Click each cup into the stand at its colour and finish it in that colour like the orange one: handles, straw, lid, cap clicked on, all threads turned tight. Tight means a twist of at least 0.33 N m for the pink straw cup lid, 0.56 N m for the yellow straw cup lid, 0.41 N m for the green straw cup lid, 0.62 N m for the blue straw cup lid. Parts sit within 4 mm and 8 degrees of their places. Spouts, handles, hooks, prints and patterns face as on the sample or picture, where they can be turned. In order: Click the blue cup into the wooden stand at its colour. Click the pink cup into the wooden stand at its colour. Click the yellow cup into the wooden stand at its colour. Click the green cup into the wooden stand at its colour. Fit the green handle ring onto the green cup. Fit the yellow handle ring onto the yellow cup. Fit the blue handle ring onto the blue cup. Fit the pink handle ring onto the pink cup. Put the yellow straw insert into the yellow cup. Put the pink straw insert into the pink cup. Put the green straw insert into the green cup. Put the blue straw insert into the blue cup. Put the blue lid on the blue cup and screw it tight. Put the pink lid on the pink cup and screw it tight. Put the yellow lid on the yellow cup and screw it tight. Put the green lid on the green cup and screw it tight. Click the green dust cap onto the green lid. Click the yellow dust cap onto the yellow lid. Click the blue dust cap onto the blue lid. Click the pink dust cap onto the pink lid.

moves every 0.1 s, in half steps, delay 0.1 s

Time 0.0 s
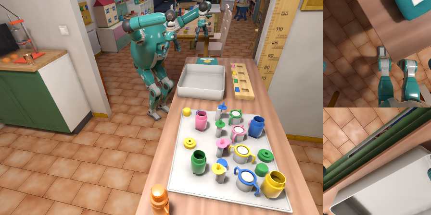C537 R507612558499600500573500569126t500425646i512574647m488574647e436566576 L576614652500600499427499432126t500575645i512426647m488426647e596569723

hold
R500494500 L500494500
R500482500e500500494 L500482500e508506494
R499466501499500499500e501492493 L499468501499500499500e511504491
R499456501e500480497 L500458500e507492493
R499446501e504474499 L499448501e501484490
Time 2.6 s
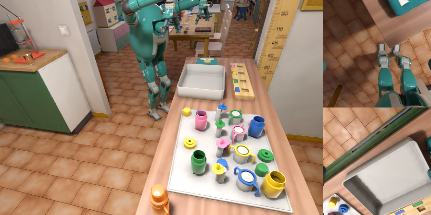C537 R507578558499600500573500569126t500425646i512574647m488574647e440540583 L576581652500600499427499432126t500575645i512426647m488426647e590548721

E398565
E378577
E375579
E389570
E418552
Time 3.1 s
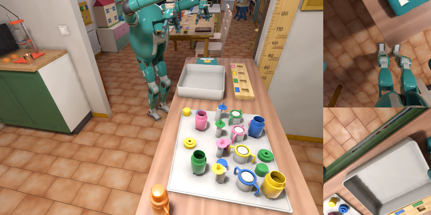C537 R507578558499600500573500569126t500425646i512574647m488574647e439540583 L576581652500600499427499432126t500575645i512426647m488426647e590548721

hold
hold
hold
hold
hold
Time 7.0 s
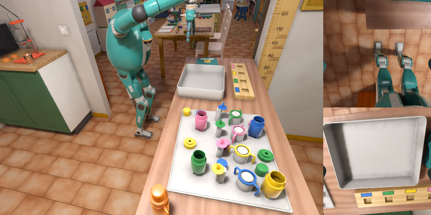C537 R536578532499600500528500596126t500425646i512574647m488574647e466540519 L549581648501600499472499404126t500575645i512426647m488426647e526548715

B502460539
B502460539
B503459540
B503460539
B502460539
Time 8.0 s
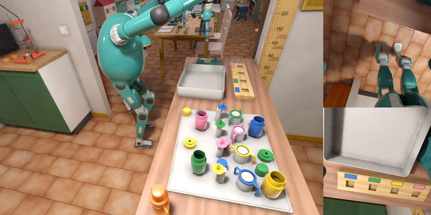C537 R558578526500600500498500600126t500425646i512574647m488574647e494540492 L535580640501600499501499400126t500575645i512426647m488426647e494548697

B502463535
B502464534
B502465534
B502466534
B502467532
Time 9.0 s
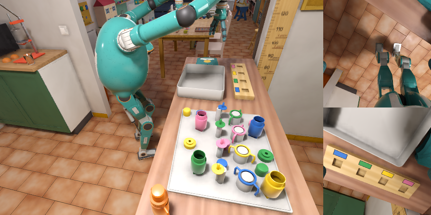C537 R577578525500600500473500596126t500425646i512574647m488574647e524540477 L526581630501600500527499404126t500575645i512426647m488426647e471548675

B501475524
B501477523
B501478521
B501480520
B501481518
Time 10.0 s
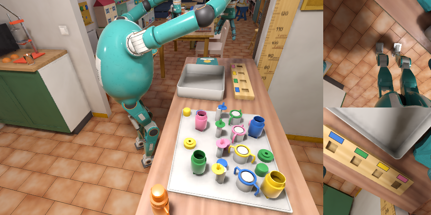C537 R588578527500600500459500591126t500425646i512574647m488574647e543540471 L522581623501600500541499409126t500575645i512426647m488426647e461548659

B500492508
B500494506
B500496504
hold
hold
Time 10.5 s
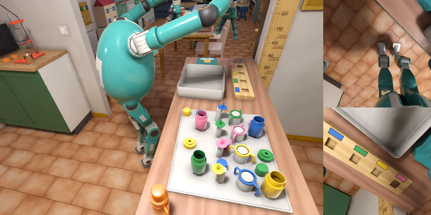C537 R590578528500600500457500590126t500425646i512574647m488574647e546540471 L521581622501600500543499410126t500575645i512426647m488426647e460548656

hold
E498490
E493466
E488438
E485422
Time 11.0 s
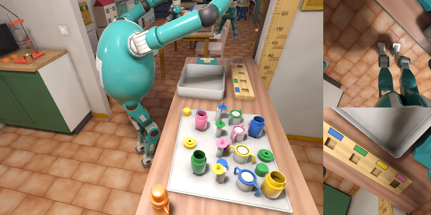C537 R590578528500600500457500590126t500425646i512574647m488574647e546540471 L521581622501600500543499410126t500575645i512426647m488426647e460548656

E486429
hold
hold
hold
hold
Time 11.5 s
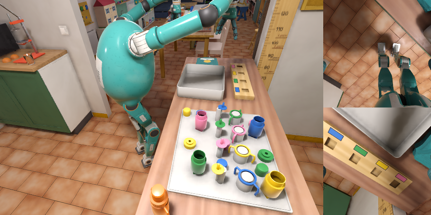C537 R590578528500600500457500590126t500425646i512574647m488574647e546540471 L521581622501600500543499410126t500575645i512426647m488426647e460548656

hold
hold
hold
R499504483500492500500 L484504507e480492509
R500508461500480500500 L464508516e455482518
R498512428500462500500 L437514526e425476527
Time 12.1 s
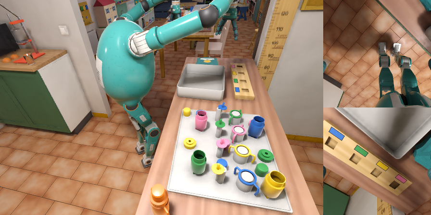C537 R590579525500600499453500588126t500425646i512574647m488574647e546540469 L519581623501600500543500410126t500575645i512426647m488426647e458547657

R496516403500444500500 L413518537e401482534
R495520386500428500500 L401522542
R497522381499416498500 L397524544498500501500
R498520384499410498500 L402522544
R496520390498408501500 L407522542
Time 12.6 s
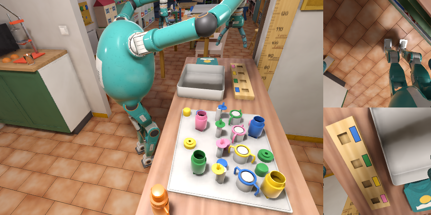C537 R589584497501600500410501543126t500425646i512574647m488574647e540544447 L495587634502600500543499410126t500575645i512426647m488426647e432545665

R496520394498408501500 L419518534
R498520398498410501500 L435514527
R498518398497410499500 L456512520
R499518400499408498500 L474508511
R499518400500408500500 L489502505
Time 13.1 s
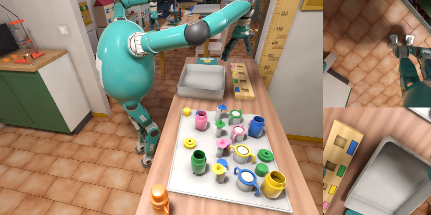C537 R588589468501600500408500460126t500425646i512574647m488574647e528547429 L477591641501600500543499410126t500575645i512426647m488426647e407545665

R499518400498408501500
R498520398498408501500
R496520394497410499500
R496520390499410498500
R496520390500412500500 L500500500
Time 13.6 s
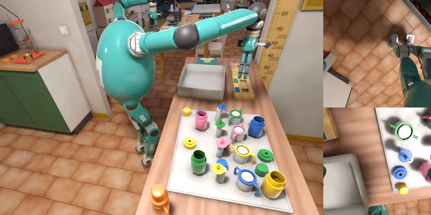C537 R587594440500600500470500405126t500425646i512574647m488574647e517547420 L476591642501600500543499410126t500575645i512426647m488426647e405545665

R498520393498420501500
R498518398497428499500
R498516413497444499500
R497512431498458501500
R498510452500472500500
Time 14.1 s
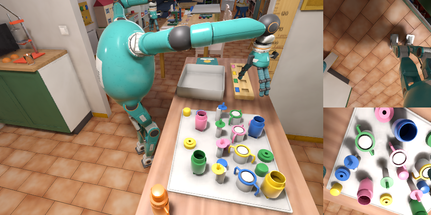C537 R586599411500600500536500407126t500425646i512574647m488574647e512547416 L476591642501600500543499410126t500575645i512426647m488426647e405545665

R499506470500484500500
R499502483498492501500
hold
R500500500499500498500
hold
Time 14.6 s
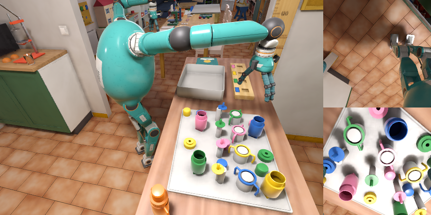C537 R586600407500600500544500410126t500425646i512574647m488574647e512547416 L476591642501600500543499410126t500575645i512426647m488426647e405545665

hold
R501510493500524500500t500503500i500497500m500497500
R503520483501548502500t500512500i500489500m500489500
R503526477501568502500i500488500m500488500
R503528477500580500500t500510499i500489499m500489499
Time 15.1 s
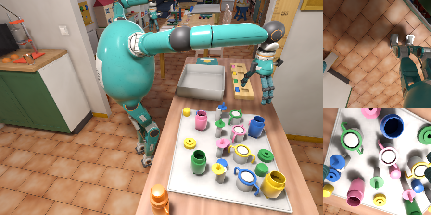C537 R587604404499600500513500401113t500435646i512564647m488564647e513548417 L476591642501600500543499410126t500575645i512426647m488426647e405545665

R503526477500584500500t500507499i500490499m500490499
R503524477500586500500t500506500i500489500m500489500
R504522479500586500500t500506500i500488500m500488500
R503522481500586500500t500506500i500487500m500487500
R503522481500586500500t500507500i500488500m500488500
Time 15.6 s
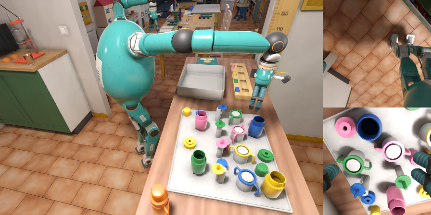C537 R587610399499600500444500417090t500443646i512550647m488550647e515550417 L476591642501600500543499410126t500575645i512426647m488426647e405545665

R502522479500586500500t500508500i500495500m500495500e510502507
R502522479500586500500t500509500i500495500m500495500
R504520480500586500500t500509500
R502524479500586500500t500505500i500499500m500499500
R504524479500586500500t500507500i500491500m500491500
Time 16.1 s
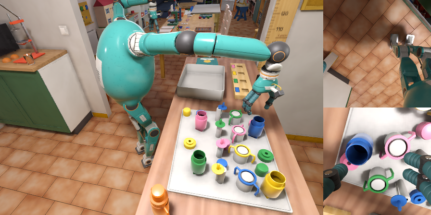C537 R588616393499600501401499485068t500455646i512540646m488540646e518552419 L476592642501600500543499410126t500575645i512426647m488426647e405544665

R502526475500584500500t500502500i500499500m500499500
R503528477500582500500t500509499i500493499m500493499
R502522479500564500500t500501500i500503500m500503500
R502516486500542500500
R502508490498520501500
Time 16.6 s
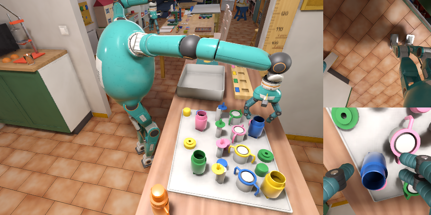C537 R589622387500600501414499552058t500462645i512536646m488536646e522557421 L476591642501600500543499410126t500575645i512426647m488426647e405545665

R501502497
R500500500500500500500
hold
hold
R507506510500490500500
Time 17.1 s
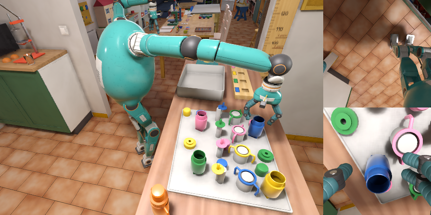C537 R589623386499600500417499556062t500460646i512539647m488539647e523558421 L476591642501600500543499410126t500575645i512426647m488426647e405545665

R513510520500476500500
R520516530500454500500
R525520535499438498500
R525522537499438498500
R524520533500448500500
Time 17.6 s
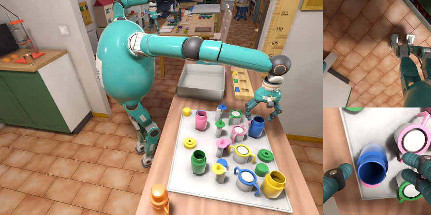C537 R593627393500600500402500522062t500460646i512539647m488539647e525559423 L476591642501600500543499410126t500575645i512426647m488426647e405545665

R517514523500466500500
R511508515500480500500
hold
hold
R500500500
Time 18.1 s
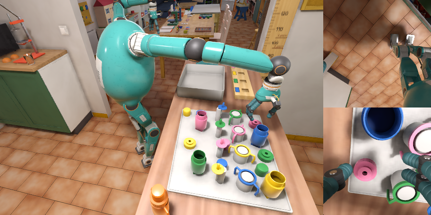C537 R597630398500600500400500499062t500460646i512539647m488539647e528561425 L476591642501600500543499410126t500575645i512426647m488426647e405545665

hold
R500500500
R500494500
R500486500
R500482500
R500482500
hold
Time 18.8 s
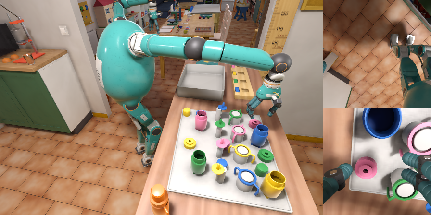C537 R597626398500600500400500499062t500460646i512539647m488539647e527560425 L476591642501600500543499410126t500575645i512426647m488426647e405545665

R500496500
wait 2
B499499501
B495495506
B489487514
B483479522
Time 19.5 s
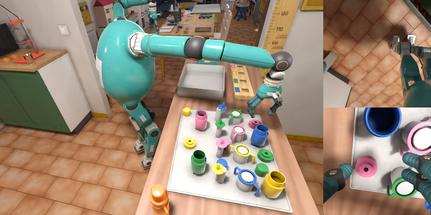C537 R597626399500600500400500498062t500460646i512539647m488539647e528560424 L475592642501600500544499410126t500575645i512426647m488426647e404545663

B479475526
B479476524
B485482518
B493491509
hold
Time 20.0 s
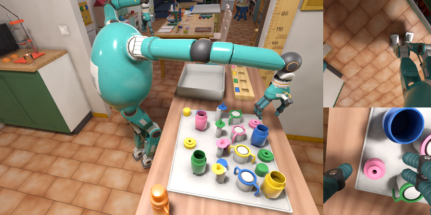C537 R604626396500600500401500490062t500460646i512539647m488539647e533560417 L462591627501600500551500414126t500575645i512426647m488426647e389544644

hold
hold
R499500496
hold
hold
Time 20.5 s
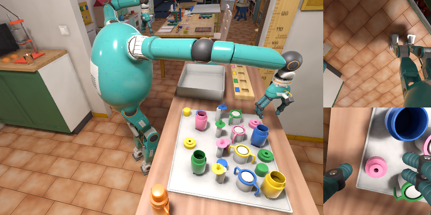C537 R605626397500600500401500490062t500460646i512539647m488539647e533560417 L462591629501600500551499414126t500575645i512426647m488426647e390545645

hold
hold
hold
R490498489500510500500
R477494476500524500500
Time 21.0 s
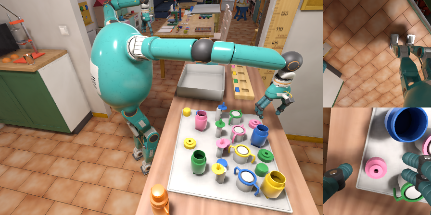C537 R605626397500600500401500490062t500460646i512539647m488539647e533560417 L462591629501600500551499414126t500575645i512426647m488426647e389545645

R460492457500548500500
R446492442500570500500
R441492438502582499500
R441494440502582499500
R450494447500570500500
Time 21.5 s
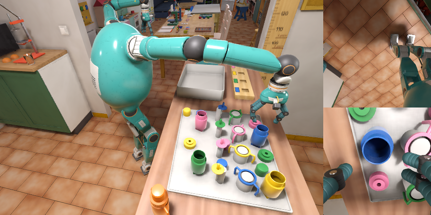C537 R594624385500600500408500539062t500460646i512539647m488539647e523554409 L462591629501600500551499414126t500575645i512426647m488426647e389545645

R458494457501554502500
R470498468501534502500
R482498479500518500500
R493500492500508500500
R497500499
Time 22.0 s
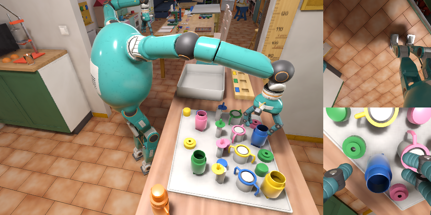C537 R584623374500600500434500575062t500460646i512539647m488539647e517550405 L462591629501600500551499414126t500575645i512426647m488426647e389545645

hold
hold
R508504506500506500500
R518510515500516500500
R528518526500532500500
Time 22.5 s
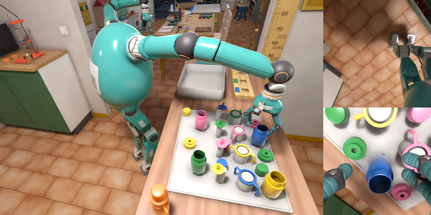C537 R584624375500600500437500578062t500460646i512539647m488539647e517550405 L462591629501600500551499414126t500575645i512426647m488426647e389545645

R537522534500546500500
R539522533500546500500
R531520528500538500500
R522514520500524500500
R515508512500512500500
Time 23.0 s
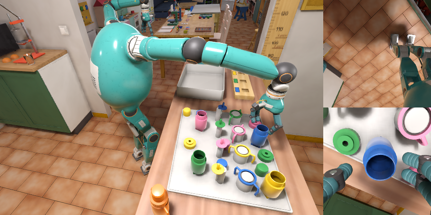C537 R593629383500600500470500596062t500460646i512539647m488539647e525557409 L462591629501600500551499414126t500575645i512426647m488426647e390545645

hold
R501500502499502498500
R500500500
hold
hold
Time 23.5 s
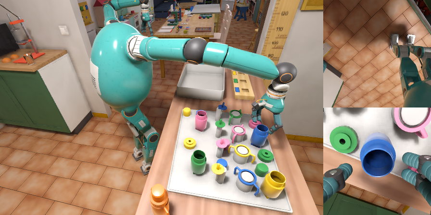C537 R594630384500600500473500596062t500460646i512539647m488539647e525557409 L462591629501600500551499414126t500575645i512426647m488426647e389544645

R500500500
R500506500
R499514498
R499522498501500502500
R500526500
R500524500
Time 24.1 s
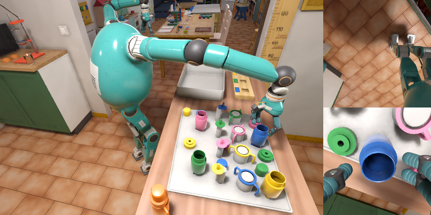C537 R594633384500600500473500596062t500460646i512539647m488539647e526558410 L462591629501600500551499414126t500575645i512426647m488426647e389545645

R500516500
R500508500
hold
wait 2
Rt500508500i500492500m500492500
R501502497t500512500i500488500m500488500
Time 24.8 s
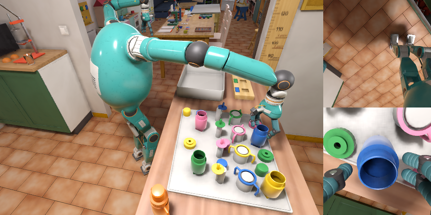C537 R594636384500600500473500596062t500460646i512539647m488539647e527560410 L462591629501600500551499414126t500575645i512426647m488426647e389545645

Rt500512500i500488500m500488500
Rt500511500i500488500m500488500
Rt500510497i500493498m500492498
Rt500523492i500483495m500482495
R501498502t500536483i500474490m500473490
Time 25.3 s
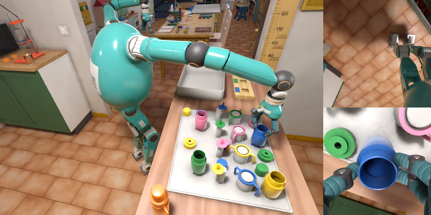C537 R594637384500600500473500596039t500472646i512527647m488528647e527560410 L462591629501600500551499414126t500575645i512426647m488426647e389545645

R499484504t500537481i500472489m500471488
R502466512t500537481i500470488m500468487
R509452539500496500500
R518446570500492500500t500536482
R522454594498490501500
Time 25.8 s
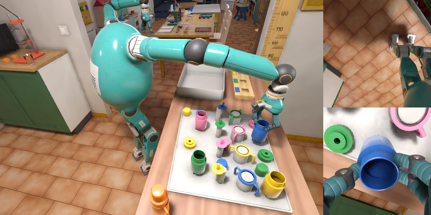C537 R595630388500600500472500596036t500474644i512526646m488528647e526557410 L462591628501600500551500414126t500575645i512426647m488426647e390545645

R527466609500488500500
R529474615500486500500
R527480617500486500500e527496524
R528484619500486500500e530498532
R528486619503486501500e537502540
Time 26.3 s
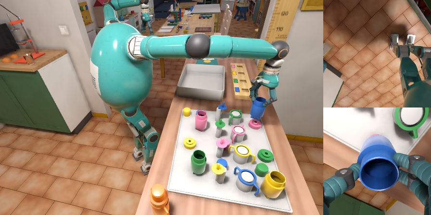C537 R603621420500600499459501591036t500474644i512526646m488528647e530553415 L462591629501600500551500414126t500575645i512426647m488426647e390545645

R529492617503484501500
R529494617500484500500
R528496619500484500500
R528498619502484499500
R530502619502486499500
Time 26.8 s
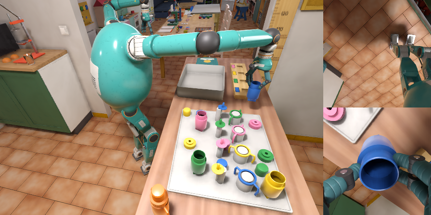C537 R610619449499600499448500585036t500474644i512526646m488528647e539555427 L462591629501600500551500414126t500575645i512426647m488426647e390545645

R529508615500486500500
R524514606500488500500
R522522594499490498500
R518528572499492498500
R514532552
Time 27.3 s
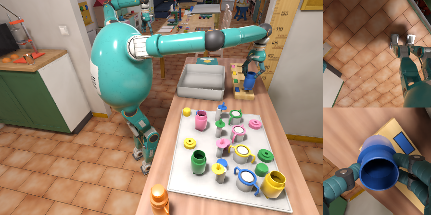C537 R617622479500600500438500578036t500474644i512526646m488528647e550560448 L462591629501600500551500414126t500575645i512426647m488426647e390545645

R508530529502498499500
R502524512502498499500
R501512504
hold
hold
